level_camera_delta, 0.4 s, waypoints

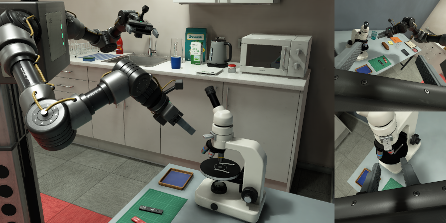R 65 387 938, 68 70 23, 32 0 -95, 40. L -104 142 1426, 25 17 -95, -94 -18 -28, 110. Camera 1451, 0 33 94, 100 0 0

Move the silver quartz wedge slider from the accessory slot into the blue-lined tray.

R555530521501501500500 L500500500
